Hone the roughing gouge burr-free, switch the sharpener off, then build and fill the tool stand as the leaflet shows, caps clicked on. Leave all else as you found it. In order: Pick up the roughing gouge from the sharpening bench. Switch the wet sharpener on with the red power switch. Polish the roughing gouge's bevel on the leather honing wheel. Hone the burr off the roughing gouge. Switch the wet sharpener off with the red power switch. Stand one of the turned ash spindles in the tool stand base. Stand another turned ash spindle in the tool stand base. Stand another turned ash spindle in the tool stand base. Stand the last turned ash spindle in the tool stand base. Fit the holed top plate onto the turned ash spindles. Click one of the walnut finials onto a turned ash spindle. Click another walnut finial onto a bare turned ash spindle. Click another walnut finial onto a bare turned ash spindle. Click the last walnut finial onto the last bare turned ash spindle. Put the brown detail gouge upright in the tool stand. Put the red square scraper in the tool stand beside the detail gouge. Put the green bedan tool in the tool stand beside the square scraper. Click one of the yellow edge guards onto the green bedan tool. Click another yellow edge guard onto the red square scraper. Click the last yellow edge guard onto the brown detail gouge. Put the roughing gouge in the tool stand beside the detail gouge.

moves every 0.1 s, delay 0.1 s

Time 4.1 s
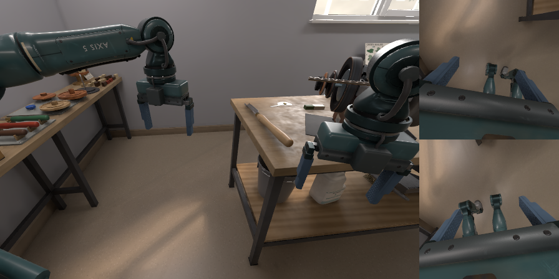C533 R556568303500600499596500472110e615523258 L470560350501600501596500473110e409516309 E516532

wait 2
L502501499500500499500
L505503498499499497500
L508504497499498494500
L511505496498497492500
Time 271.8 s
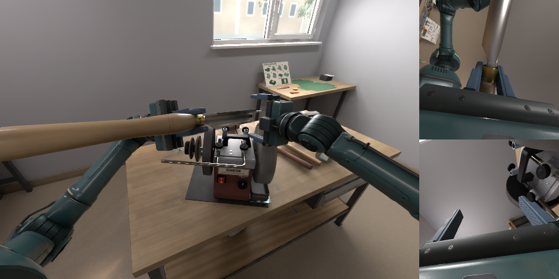C533 R531561372458523588500597474110e603568271 L495540326584466457487411544026e411594296 E516532

hold
hold
hold
hold
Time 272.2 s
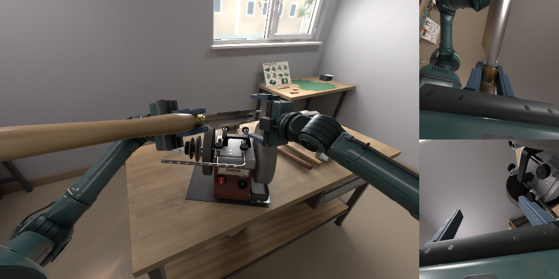C533 R531561372458523588500597474110e603568271 L495540326584466457487411544026e411594296 E516532

hold
hold
hold
hold
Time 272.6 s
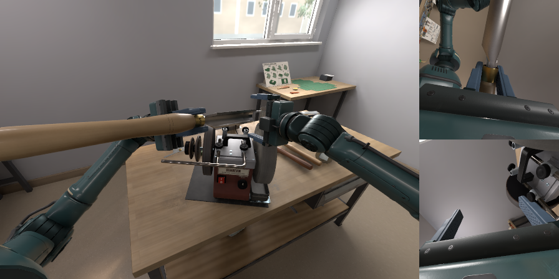C533 R531561372458523588500597474110e603568271 L495540326584466457487411544026e411594296 E516532

hold
hold
hold
hold
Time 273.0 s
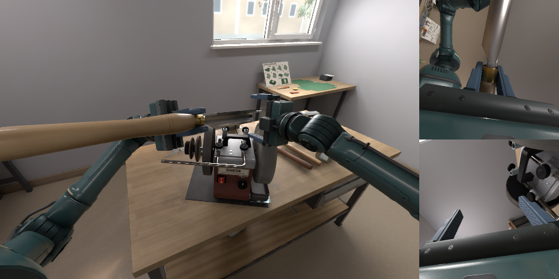C533 R531561372458523588500597474110e603568271 L495540326584466457487411544026e411594296 E516532

hold
hold
hold
hold
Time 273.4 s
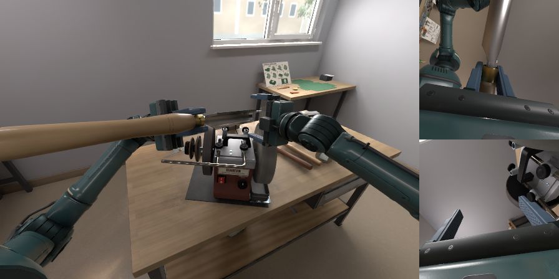C533 R531561372458523588500597474110e603568271 L495540326584466457487411544026e411594296 E516532

hold
hold
hold
hold
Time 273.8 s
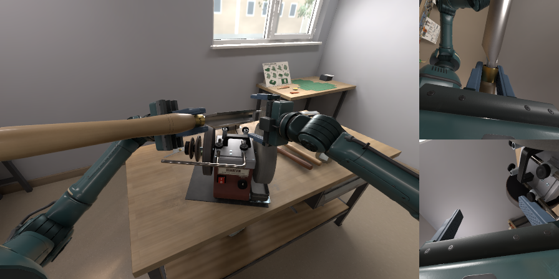C533 R531561372458523588500597474110e603568271 L495540326584466457487411544026e411594296 E516532

hold
hold
hold
hold
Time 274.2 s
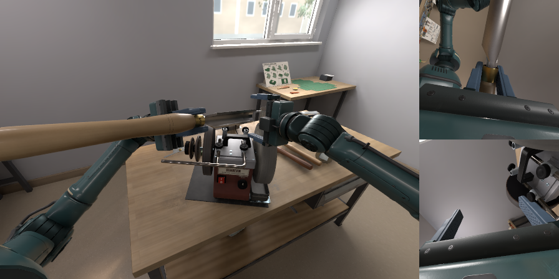C533 R531561372458523588500597474110e603568271 L495540326584466457487411544026e411594296 E516532

hold
hold
hold
hold
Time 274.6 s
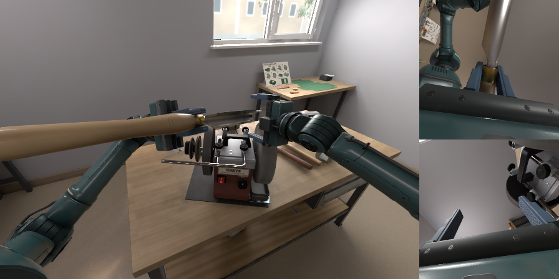C533 R531561372458523588500597474110e603568271 L495540326584466457487411544026e411594296 E516532

hold
hold
hold
hold
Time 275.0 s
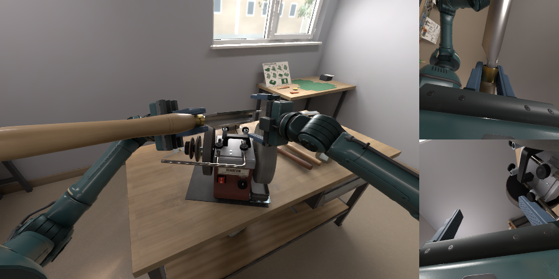C533 R531561372458523588500597474110e603568271 L495540326584466457487411544026e411594296 E516532

hold
hold
hold
hold
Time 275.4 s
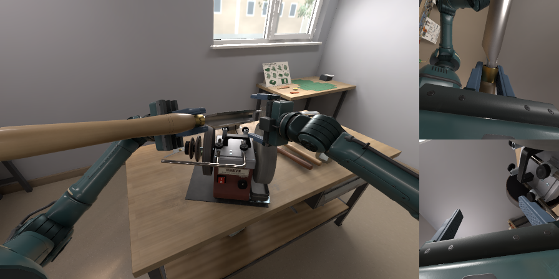C533 R531561372458523588500597474110e603568271 L495540326584466457487411544026e411594296 E516532

hold
hold
hold
hold
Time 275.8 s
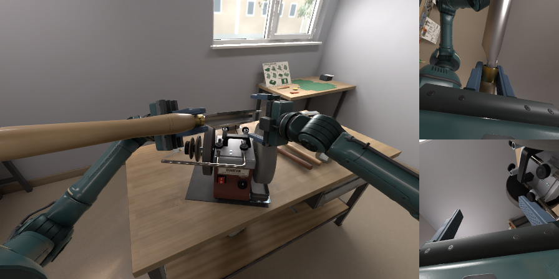C533 R531561372458523588500597474110e603568271 L495540326584466457487411544026e411594296 E516532

R508496481500500500460 L506495512506495500500e512500507
R515494464500500499460 L511491524512490501500e519496515
R514502465501499493460 L514488527513489501500
R507513472502498487460 L514489528513488501500
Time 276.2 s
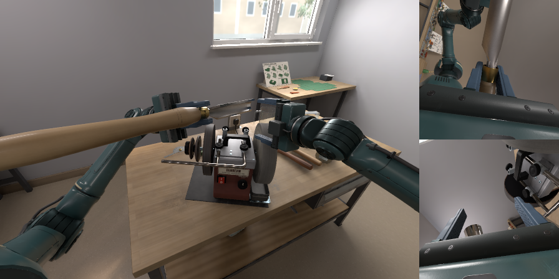C533 R535560361459525588504597475086e610568264 L499537335589473463483406529026e417593302 E516532

R502519477502497484460 L512489529513488501500
R500522479503497483460 L512489529513488501500
R500523480503497483460 L513489527513488501500
R500523480503497483460 L511489525513489501500
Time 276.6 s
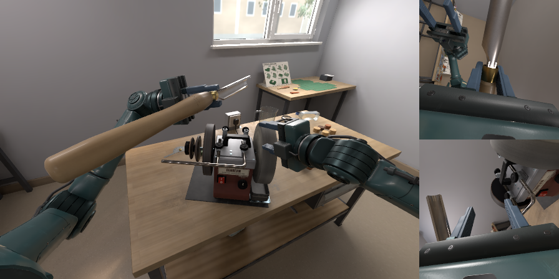C533 R536569351462531587529593480050e615569258 L504533347595481475482402506026e422586308 E516532

R500522480503497483460 L507488521513490500500
R499522480503497484460 L504487516514491498500
R498523482502497483500 L500487509514493495500
R496524484502497483500 L497486502514496493500
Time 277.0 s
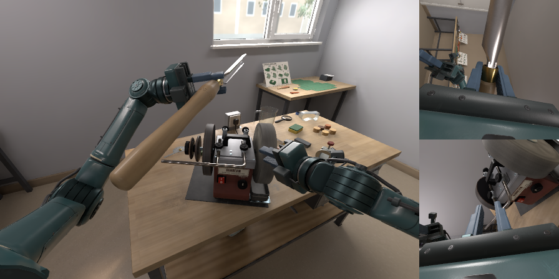C533 R536579342466536587553583486014e617570255 L506528355597482483479404482026e425583311 E516532

R493525489503497483500e497503502 L494487498515498492500
R489527494503497483500 L492486495515499491500
R485529499503496483500 L491487494514499491500
R482531503503497483500 L491487493514499492500
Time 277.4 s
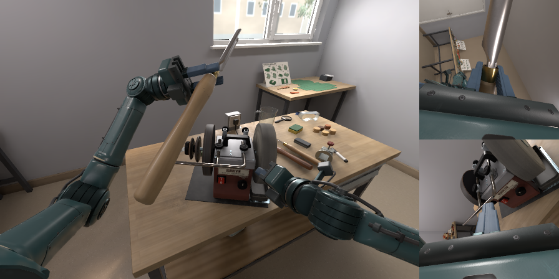C533 R531592339472540587574567493000e613574257 L503523353594474480468415459026e429585311 E516532

R480531506503497484500e479511519 L491487493515499492500
R478531507503497484500e477509520 L491486493515498491500
R478531508503497483500 L491486493514498491500
R478532508502497483500 L491487492515499492500e504498502
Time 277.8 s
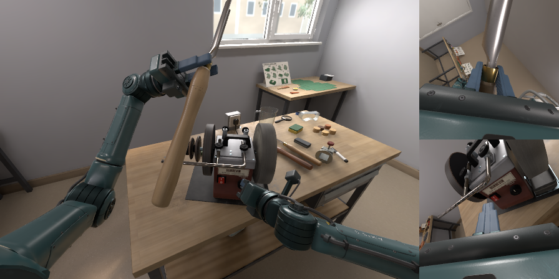C533 R522606342478542588589546500000e603579266 L499517350591467475459432440026e432586311 E516532

R478532508503497483500 L491487492515499492500
R478531509503497483500 L489487492515498492500
R481527514503497484500e471504517 L485489491514496493500
R484522520503497484500 L480492489512494495500
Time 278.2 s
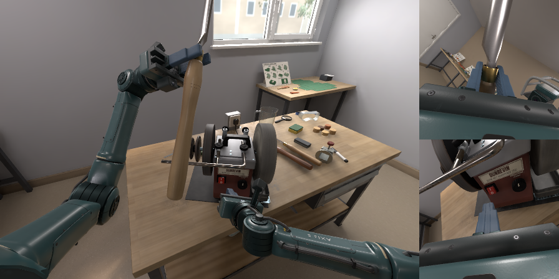C533 R512619347485543589597522506000e590582273 L494512347588463470455453424026e433585312 E516532

R487516529503497483500 L472495487510490498500
R490511533502497484500 L467496486510486500500
R494505521501498491500 L464497484509485501500
R499500506500500497500 L463498484509485501500
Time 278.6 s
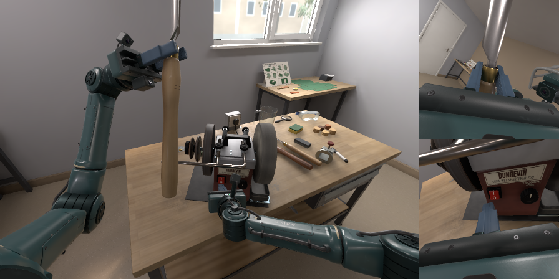C533 R508625359491542590599500510000e579581279 L480510340593467482471467410026e422589306 E516532

R501499500500500500500 L463498483509485501500
L463498484509486500500
L462498485509486501500
L462498485509485501500
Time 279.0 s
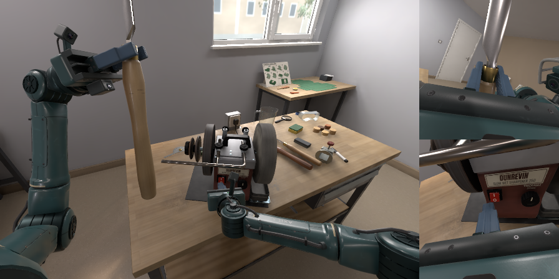C533 R508624359491542590599500511000e579581279 L463510333595470499493480402026e410593297 E516532

R500500499 L462497484509485500500
L462497484509485500500
L462498485509485501500
L465498486508486501500
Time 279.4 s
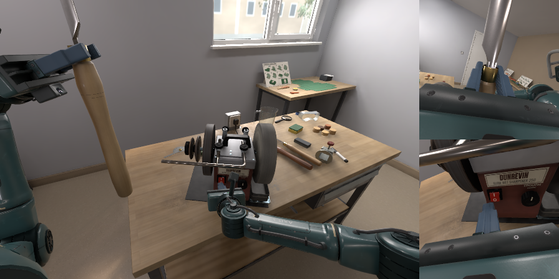C533 R508625359491542590599500511000e579581279 L446509326594470517516495401026e404595289 E516532

L478498491505492500500
L493499498502498500500
hold
L501499501500500499500
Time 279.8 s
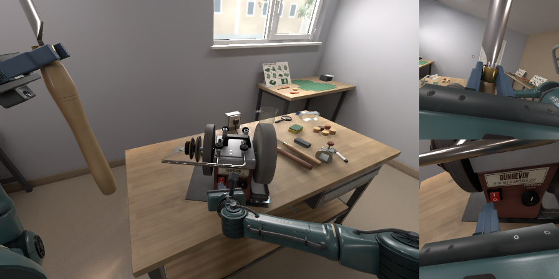C533 R508625359491542590599500510000e579581279 L440509324593470523524500403026e402596287 E516532

hold
hold
hold
R500501500
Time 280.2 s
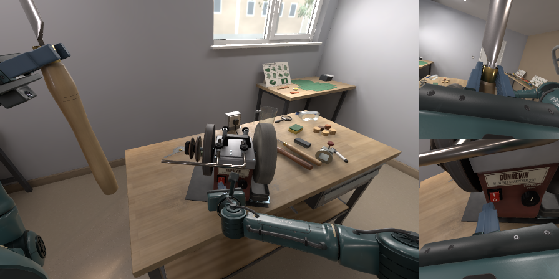C533 R508625359491542590599500510000e579581279 L440509324592469523524499403026e403596287 E516532

hold
R500501499
hold
R501500500
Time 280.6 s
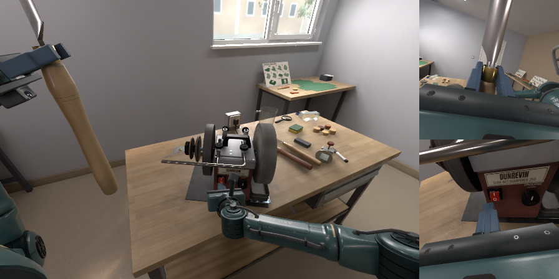C533 R508625359491542590599500511000e579581279 L440509324592469523524499403026e403596287 E516532

hold
hold
hold
hold
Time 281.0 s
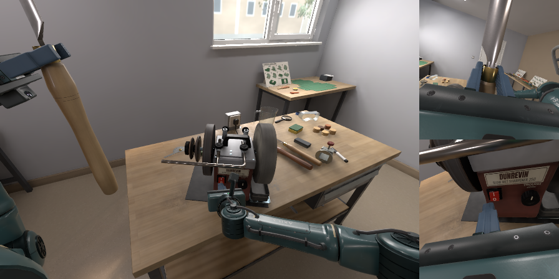C533 R508625359491542590599500510000e579581279 L440509324592469523524499403026e403596287 E516532

hold
hold
hold
hold
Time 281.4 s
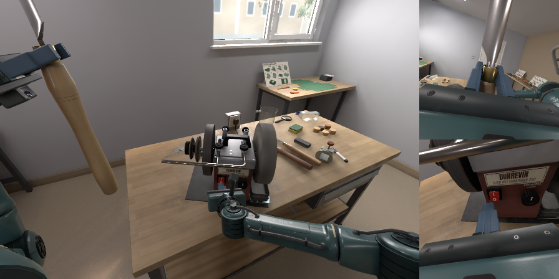C533 R508625359491542590599500510000e579581279 L440509324592469523524499403026e403596287 E516532

hold
R501520507e492505500
R503537515500501500500e484512498
R504530520e483510499
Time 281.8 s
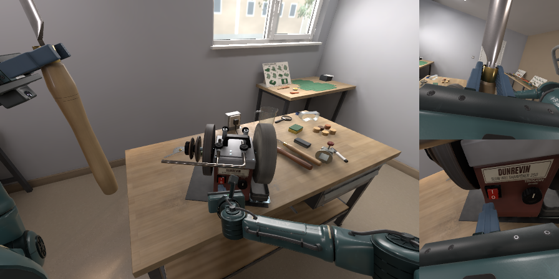C533 R509633363491542590600500510000e575584279 L440509324592469523524499403026e403596287 E516532

R503515520
R502505512
R501501503
hold
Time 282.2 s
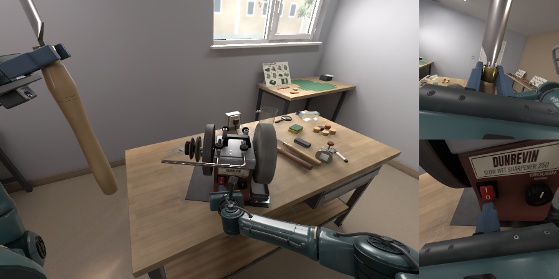C533 R509637368491542590600500510000e571585279 L440509324592469523524499403026e403596287 E516532

hold
hold
R500500501
R500500504
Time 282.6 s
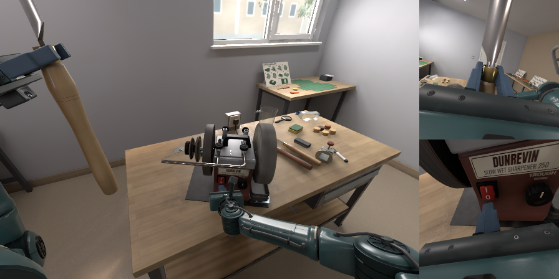C533 R510637368491542590600500510000e571585279 L440509324592469523524499403026e403596287 E516532

R500500505
R501499505
R501499505
R501499506
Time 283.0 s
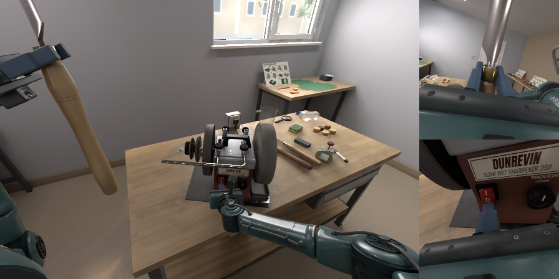C533 R510638370491543590600500510000e570585280 L440509324592469523524499403026e403596287 E516532

R501498508
R501498508
R501498508
R500500500
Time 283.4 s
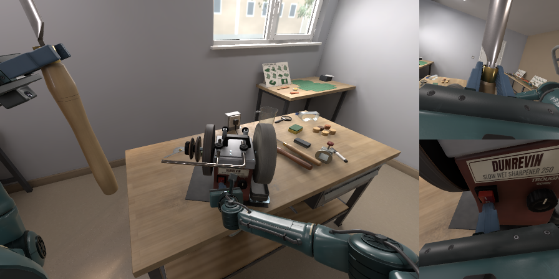C533 R509638372491543590600500510000e569585280 L440509324592469523524499403026e403596288 E516532

R501499500
hold
hold
hold
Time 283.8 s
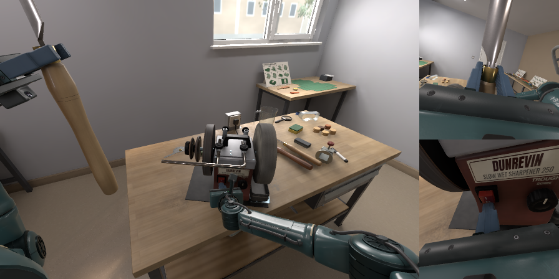C533 R510638372491543590600500510000e569585280 L440509324592469523524499403026e403596287 E516532

hold
R500498491
R499499483
R498501486
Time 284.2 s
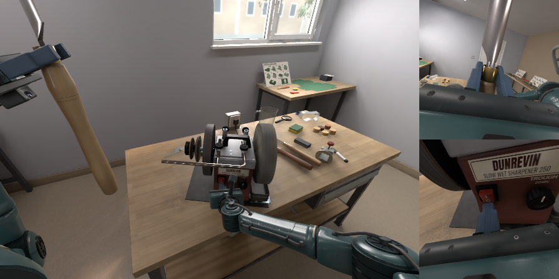C533 R510637368491542590600500510000e572586279 L440509324592469523524499403026e403596287 E516532

hold
hold
hold
R497499479e509502496
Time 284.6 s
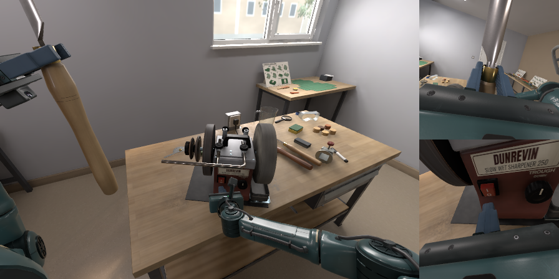C533 R509637367491542590600500510000e572586278 L440509324592469523524499403026e403596287 E516532

R495498458e518505491
R500495454499500500500e521504490
R507491458497501500500e523500491
R517485464493503500500
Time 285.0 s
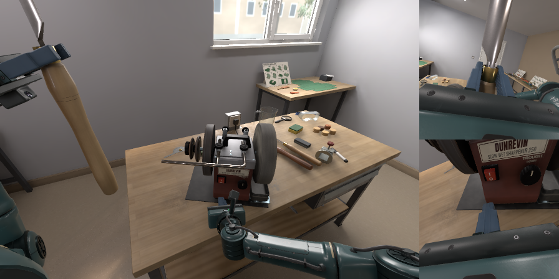C533 R509635348492544589600500509000e581587274 L440509324592469523524499403026e403596287 E516532

R525479469490504500500
R530476471488504501500e534481493
R532475472488504501500e534478492
R533474473488504500500e532478490
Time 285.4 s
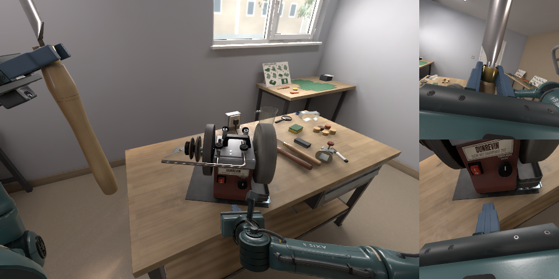C533 R522625335496559581600502503000e596580271 L440509324592469523524499403026e403596287 E516532

R534474473488504500500e531477488
R534474473488504501500e530476486
R535475474488504501540e529477483
R536476475489504500540e528475481
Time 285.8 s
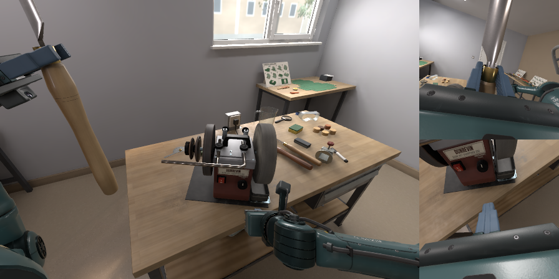C533 R537613323500572569600503497001e609570264 L440509324592469523524499403026e403596287 E516532

R537476476490504500540
R538476477490504501534
R539477477490503501500
R540477478490503500500
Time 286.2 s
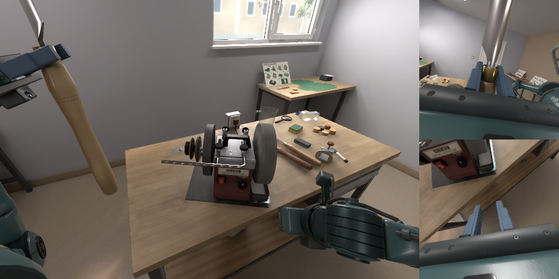C533 R554603312502582558600503492037e622560252 L440509324592469523524499403026e403596287 E516532

R540477479490503500500
R541477479491503501500
R541477478491504501500
R540477478490504500500
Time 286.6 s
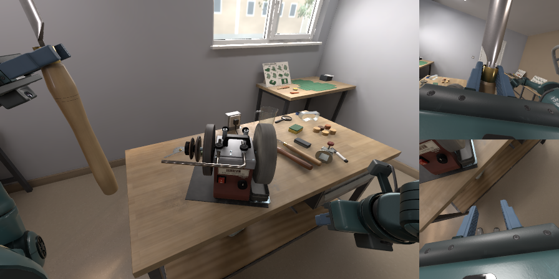C533 R571593303504589545599502486044e630551234 L440509324592469523524499403026e403596287 E516532

R540478479490503500500
R541478478491503501500
R538479479492503501500
R523486487495502500500
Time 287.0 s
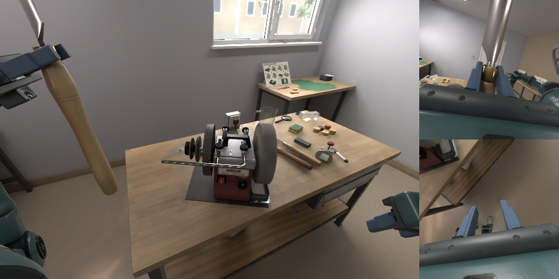C533 R589584293505594532598501481044e632546219 L440509324592469523524499403026e403596287 E516532

hold
R501500501
hold
E502500
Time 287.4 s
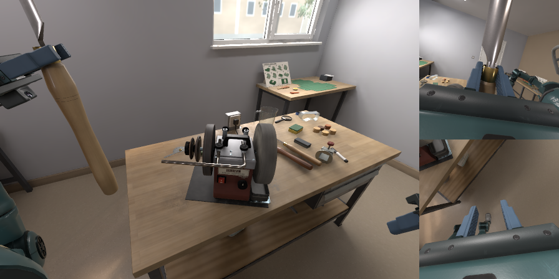C533 R591582293506595531598500481044e633545217 L440509324592469523524499403026e403596287 E516532

E516497
E543492
E576485
E607479
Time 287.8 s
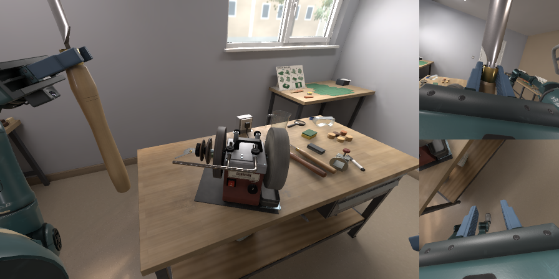C531 R600583277510595530594500466044e630546197 L456510331595469508508499400026e414597301 E525531

E629474
E640472
E639473
E626476
